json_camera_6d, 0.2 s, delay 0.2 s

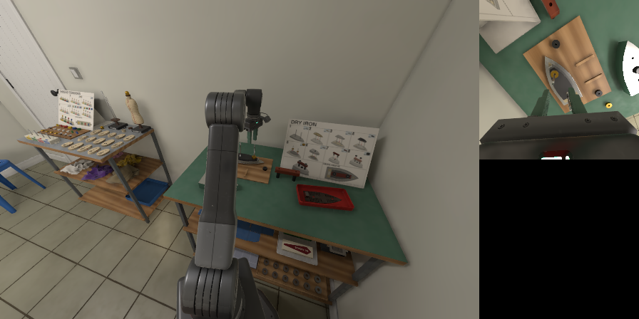R 69 -109 878, 0 80 60, -67 44 -60, 36. Camera 603, 0 -80 -60
{"arm": {"position": [0.069, -0.109, 0.878], "rotation": [0.741, 0.402, -0.538, -0.672, 0.440, -0.596], "gripper": 0.036}}

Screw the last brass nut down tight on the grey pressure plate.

{"arm": {"position": [0.008, -0.109, 0.865], "rotation": [0.996, -0.050, 0.069, 0.085, 0.592, -0.801], "gripper": 0.036}}
